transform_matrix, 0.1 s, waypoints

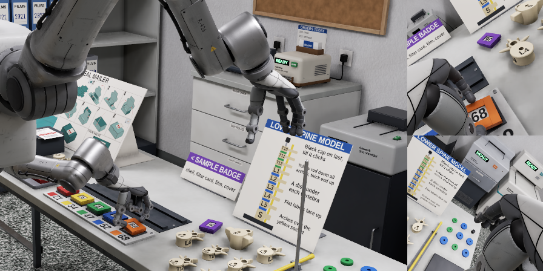R 487 -427 400, 0 0 -100, 100 0 0, 104, tips 9 -10 133, 25 112 135, 7 113 135, -11 113 131. L 466 22 30, 0 -10 -99, -100 -1 0, 24, tips 15 -21 123, 17 -75 124, 7 -49 68, -11 -46 60. Base. Camera -470 -1332 782, 62 73 -29, 77 -64 5
right matrix: -0.001 1.000 -0.003 0.487 1.000 0.001 0.003 -0.427 0.003 -0.003 -1.000 0.400; gripper: 0.104; thumb: 0.009 -0.010 0.133; index: 0.025 0.112 0.135; middle: 0.007 0.113 0.135; ring: -0.011 0.113 0.131
left matrix: 0.005 -1.000 0.002 0.466 -0.995 -0.005 -0.101 0.022 0.101 -0.001 -0.995 0.030; gripper: 0.024; thumb: 0.015 -0.021 0.123; index: 0.017 -0.075 0.124; middle: 0.007 -0.049 0.068; ring: -0.011 -0.046 0.060
base: 0.000 0.000 0.000

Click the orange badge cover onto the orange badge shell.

right matrix: -0.001 1.000 -0.001 0.487 1.000 0.001 0.002 -0.428 0.002 -0.001 -1.000 0.400
left matrix: 0.002 -1.000 -0.006 0.465 -0.995 -0.002 -0.101 0.022 0.101 0.007 -0.995 0.034; gripper: 0.009; thumb: 0.016 -0.037 0.119; index: 0.019 -0.061 0.119; ring: -0.011 -0.046 0.061
